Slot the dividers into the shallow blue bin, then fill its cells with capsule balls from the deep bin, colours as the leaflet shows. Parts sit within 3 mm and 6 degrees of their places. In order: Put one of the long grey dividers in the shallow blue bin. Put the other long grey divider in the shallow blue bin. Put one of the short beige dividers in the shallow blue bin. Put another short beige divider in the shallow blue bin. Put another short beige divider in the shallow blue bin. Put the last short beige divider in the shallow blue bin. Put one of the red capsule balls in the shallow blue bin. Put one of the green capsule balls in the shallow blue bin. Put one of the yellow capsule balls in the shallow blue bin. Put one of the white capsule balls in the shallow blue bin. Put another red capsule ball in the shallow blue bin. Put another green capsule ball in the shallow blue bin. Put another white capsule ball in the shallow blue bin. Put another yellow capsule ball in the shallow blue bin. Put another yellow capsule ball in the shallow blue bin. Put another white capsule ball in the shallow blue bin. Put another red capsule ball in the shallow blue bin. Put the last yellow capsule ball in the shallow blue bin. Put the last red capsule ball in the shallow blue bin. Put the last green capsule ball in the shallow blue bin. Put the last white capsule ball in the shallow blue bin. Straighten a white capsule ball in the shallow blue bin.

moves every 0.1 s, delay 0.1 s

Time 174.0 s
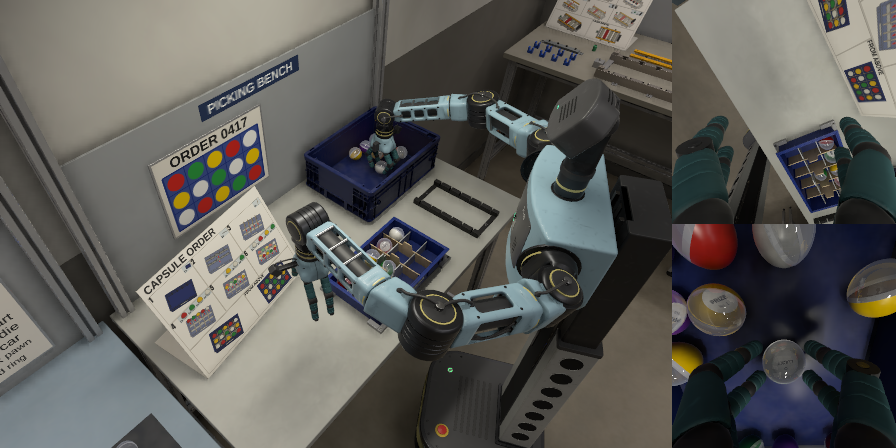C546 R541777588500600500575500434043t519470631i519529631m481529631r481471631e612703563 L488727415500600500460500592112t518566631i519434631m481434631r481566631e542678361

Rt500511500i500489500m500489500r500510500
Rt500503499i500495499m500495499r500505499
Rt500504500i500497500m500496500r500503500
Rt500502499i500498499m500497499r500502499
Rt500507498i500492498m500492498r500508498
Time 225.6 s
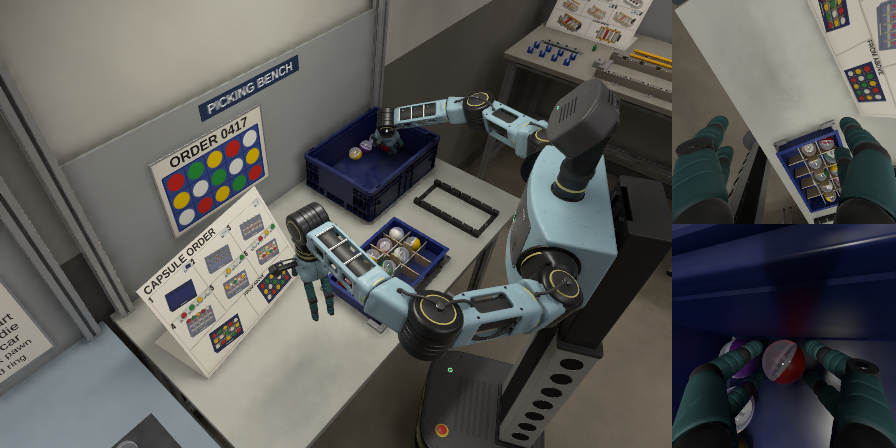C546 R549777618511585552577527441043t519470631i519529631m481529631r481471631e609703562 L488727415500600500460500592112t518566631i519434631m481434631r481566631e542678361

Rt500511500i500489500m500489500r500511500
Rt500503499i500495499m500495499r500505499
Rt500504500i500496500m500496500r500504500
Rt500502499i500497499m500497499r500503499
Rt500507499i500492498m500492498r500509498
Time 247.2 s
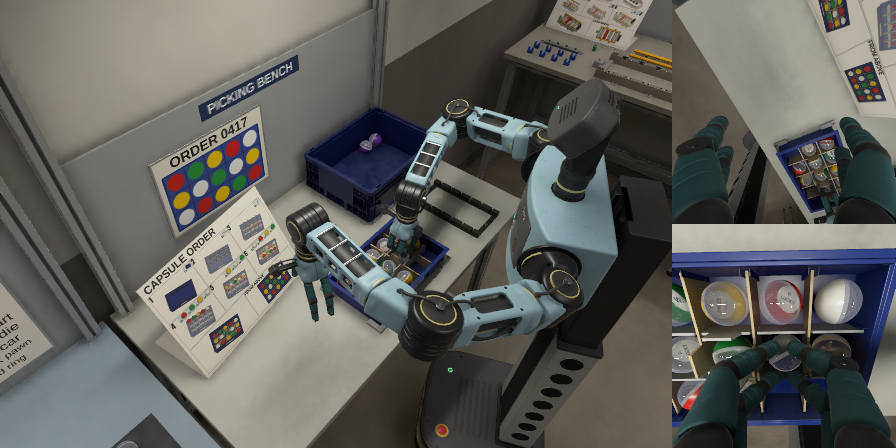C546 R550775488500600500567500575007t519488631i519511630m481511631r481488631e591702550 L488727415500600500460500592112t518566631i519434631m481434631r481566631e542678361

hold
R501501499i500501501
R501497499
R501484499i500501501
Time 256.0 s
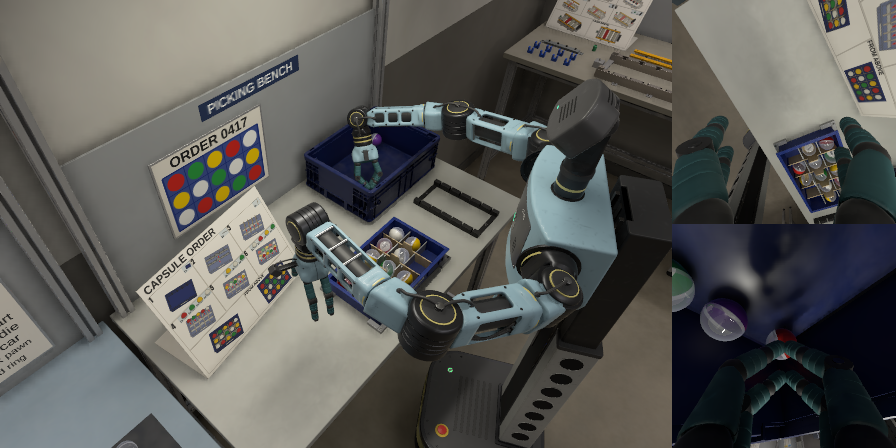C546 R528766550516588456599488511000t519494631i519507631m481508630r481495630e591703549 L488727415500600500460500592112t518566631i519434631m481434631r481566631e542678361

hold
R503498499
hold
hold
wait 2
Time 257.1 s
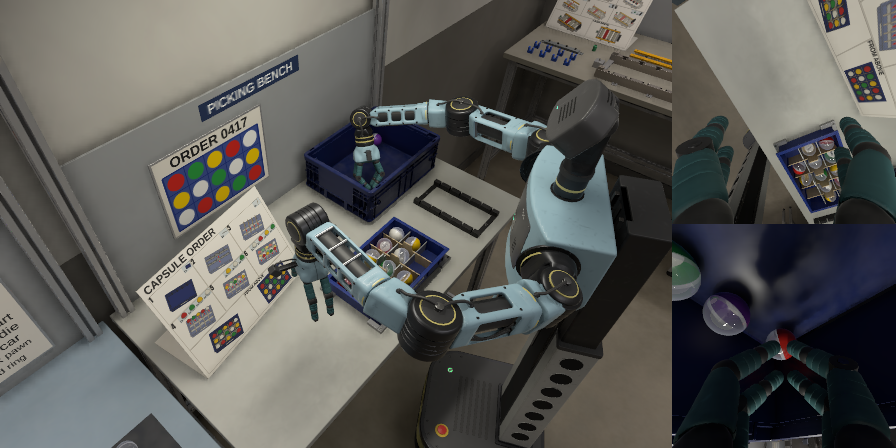C546 R529767550512590457598497521013t519485631i519514631m481514631r481488631e595702553 L488727415500600500460500592112t519566631i519434631m481434631r481566631e542678361

R505501499499481517500m500507500
R505501498499481517500i500503500
R504501498499481517500
R505501499499481517500t500501500i500499500
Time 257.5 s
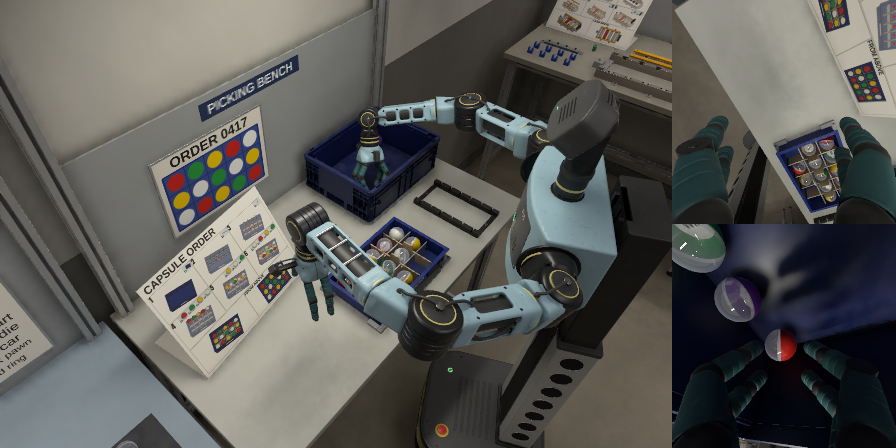C546 R530767550504591458590515541042t519471631i519529631m481528631r481472631e601701558 L488727415500600500460500592112t518566631i519434631m481434631r481566631e542678361

R505501499499482517500
R505501499498482518500
R504501498498482517500t500501500m500499500r500501500
R503500499499487512500
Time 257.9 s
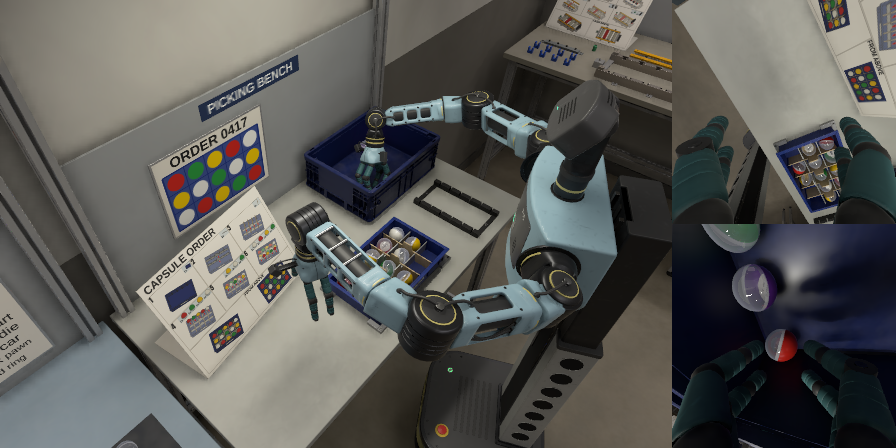C546 R531768550496590457575531558040t519472631i519528632m481528631r481472631e608702561 L488727415500600500460500592112t519566631i519434631m481434631r481566631e542678361

R502500499
hold
hold
hold
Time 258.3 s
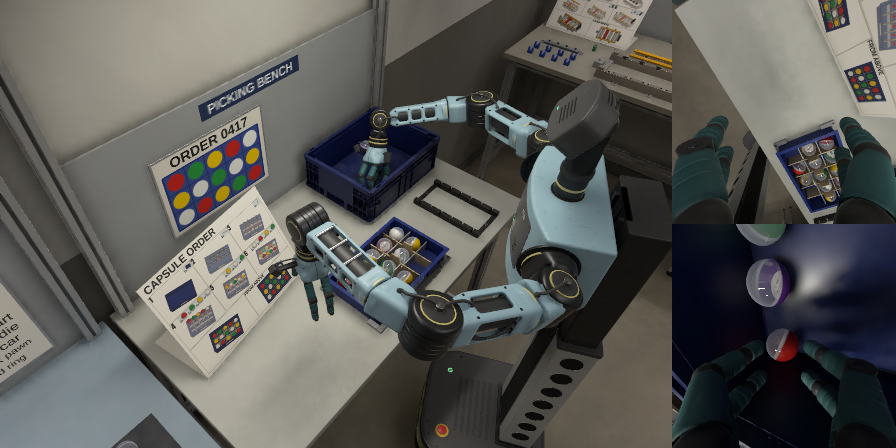C546 R531768549491589456564539566040t519472631i519528632m481527631r481473631e610703562 L488727415500600500460500592112t519566631i519434631m481434631r481566631e542678361

R500511494
R499522488
R498527485
R498524486
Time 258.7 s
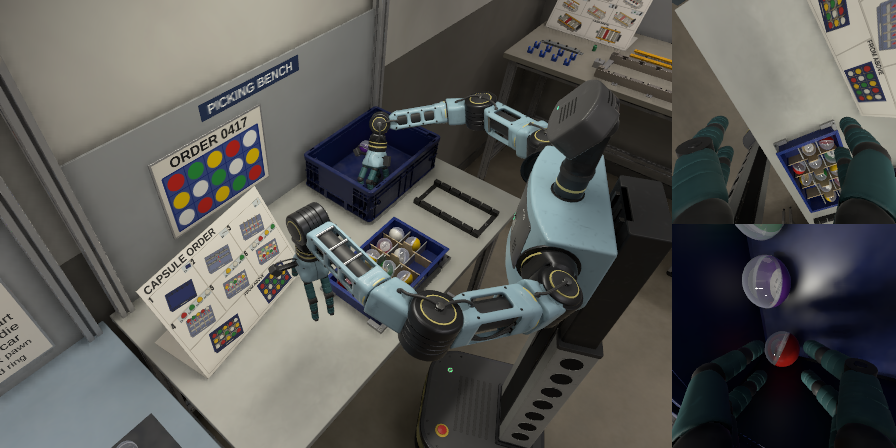C546 R531772548491589456564539566040t519472631i519528632m481527631r481473631e610704562 L488727415500600500460500592112t518566631i519434631m481434631r481566631e542678361

R499515491
hold
hold
hold
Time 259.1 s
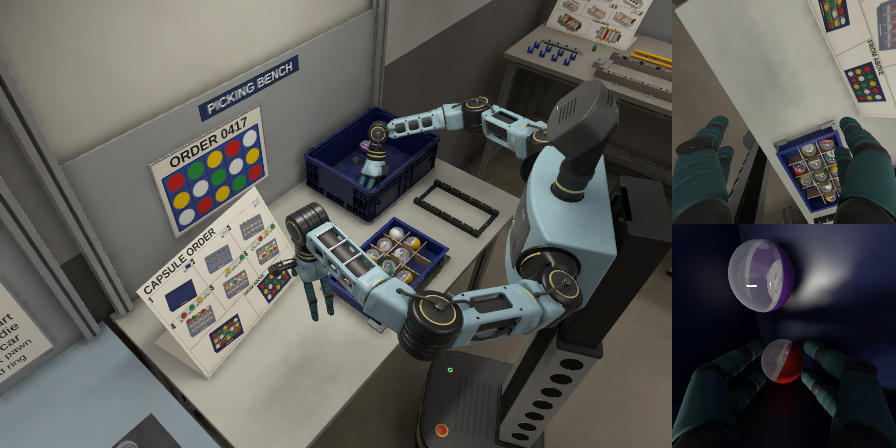C546 R530777545491589456564539566040t519472631i519528632m481527631r481473631e608706561 L488727415500600500460500592112t518566631i519434631m481434631r481566631e542678361

hold
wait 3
R500499500
hold
hold
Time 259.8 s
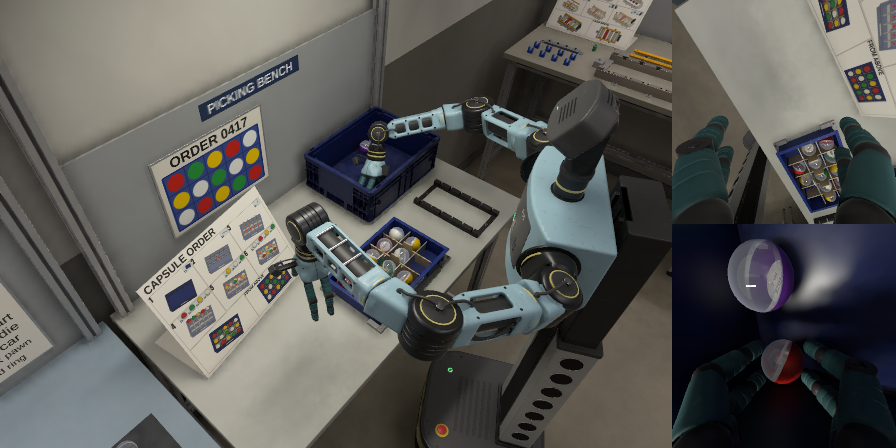C546 R530777545491589456564539566040t519472631i519528632m481527631r481473631e608706561 L488727415500600500460500592112t519566631i519434631m481434631r481566631e542678361

hold
hold
Rt500505500i500494500m500494500r500505500
hold
Rt500505500i500494500m500494500r500505500
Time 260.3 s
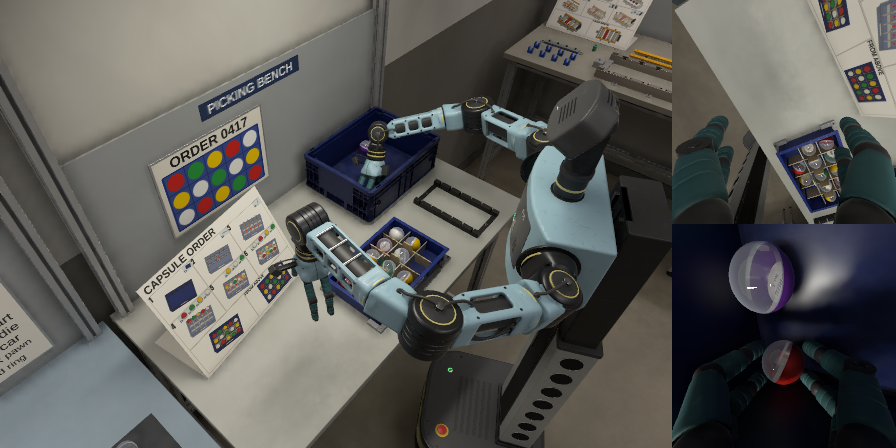C546 R530777545491589456564539566035t519475631i519526632m481525631r481475631e608706560 L488727415500600500460500592112t519566631i519434631m481434631r481566631e542678361

Rt500501499i500498499m500498499r500502499
Rt500504499i500493498m500493498r500507498
R501500499t500508497i500488496m500488496r500512496
Rt500510498i500486496m500485496r500514496
Rm500486496
R502488502t500508498
R503467506
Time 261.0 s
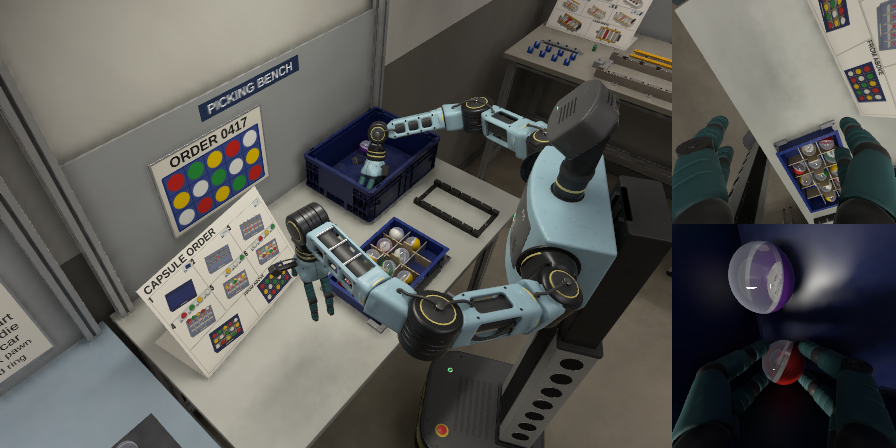C546 R530777545491589456564539566029t519477631i519523631m481523631r481477631e608706560 L488727415500600500460500592112t518566631i519434631m481434631r481566631e542678361

R503447508
R503436506
R502431503
R501430500e502474503
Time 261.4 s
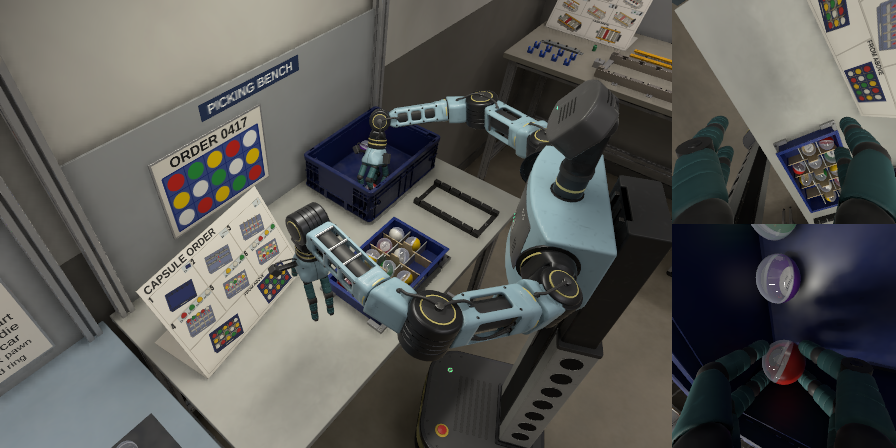C546 R530764547491589456564539566029t519477631i519523631m481523631r481477631e611702563 L488727415500600500460500592112t518566631i519434631m481434631r481566631e542678361

R504431493
R510435485501500499500
R519446472505500499500
R529462459509499498500
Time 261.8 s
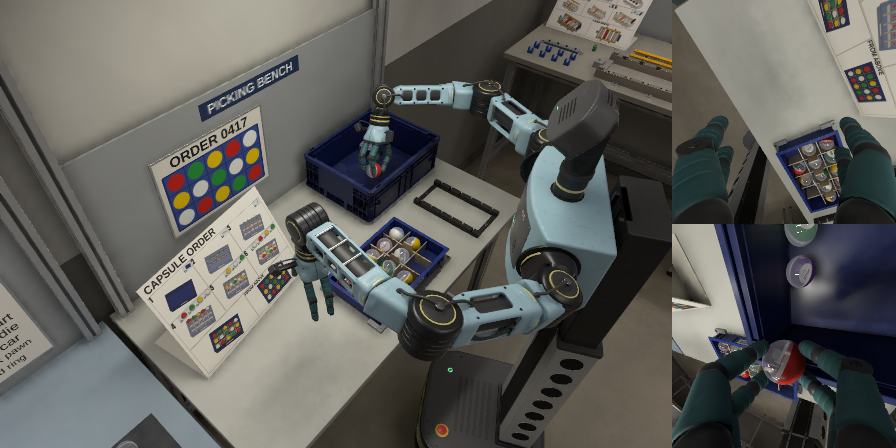C546 R531743546491589456564539566029t519477631i519523631m481523631r481477631e613694564 L488727415500600500460500592112t518566631i519434631m481434631r481566631e542678361

R536479449511499497500
R540491444512499497500
R541501442512500497500
R541509442512500497500
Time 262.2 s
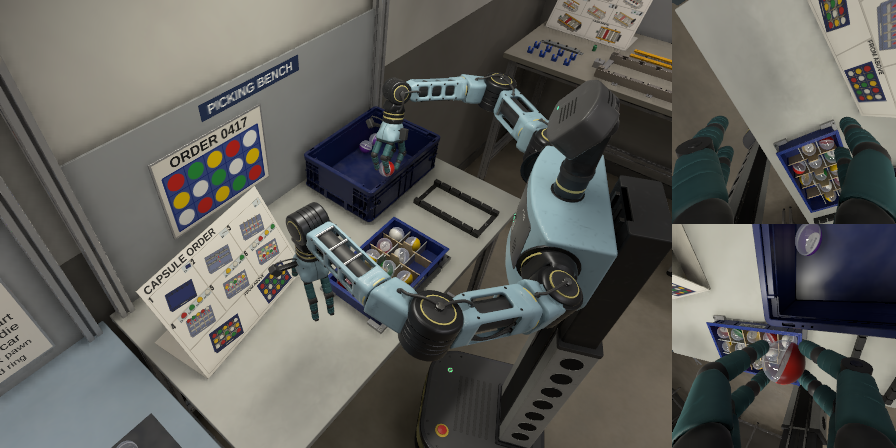C546 R541733532492594467565530570029t519477631i519523631m481523631r481477631e620690566 L488727415500600500460500592112t518566631i519434631m481434631r481566631e542678361

R540519444512500496500
R537529448511500497500
R535538451510500497500
R533543454509499498500
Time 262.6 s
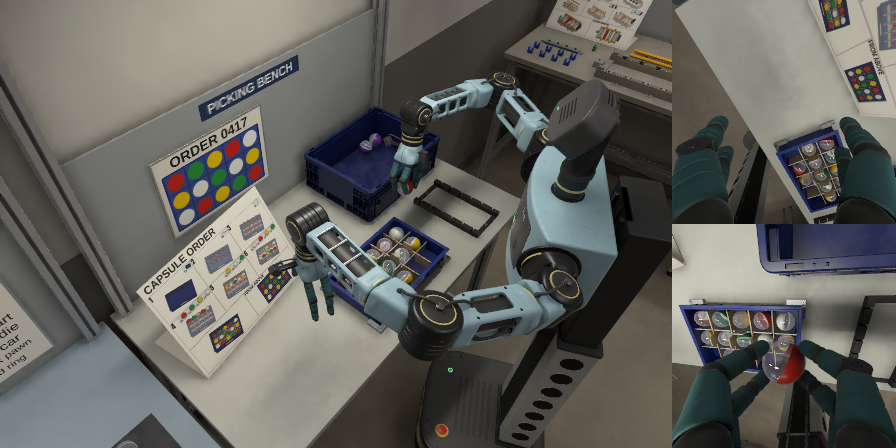C546 R553738515495598480566518573029t519477631i519523631m481522631r481477631e620690566 L488727415500600500460500592112t518566631i519434631m481434631r481566631e542678361

R532546456509499497500e475508493
R531546456508500498500
R531547457509500498500
R531547457509500498500
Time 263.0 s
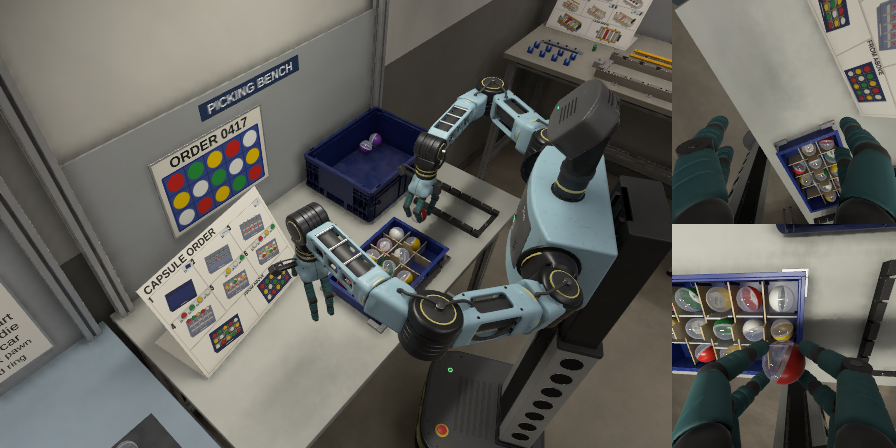C546 R563753501498600491566508575029t519477631i519523631m481522631r481477631e613693564 L488727415500600500460500592112t518566631i519434631m481434631r481566631e542678361

R526538464507500499500
R517524477
hold
hold
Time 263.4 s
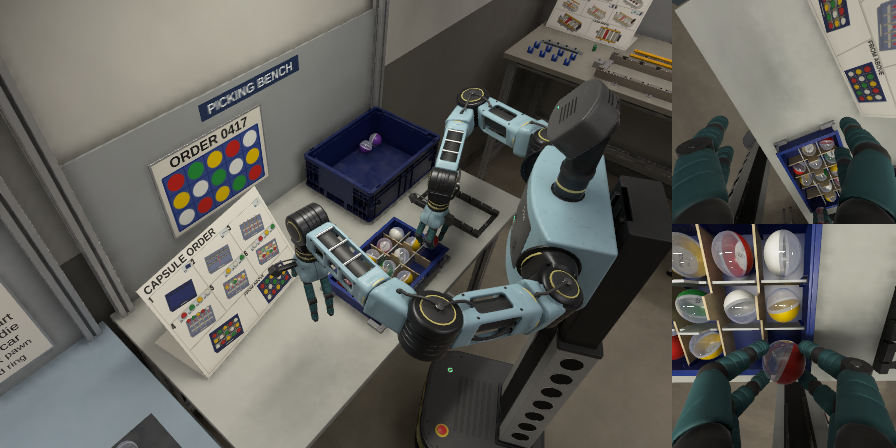C546 R571766489500600500566500575029t519477631i519523631m481522631r481477631e602698558 L488727415500600500460500592112t519566631i519434631m481434631r481566631e542678361

hold
hold
hold
hold
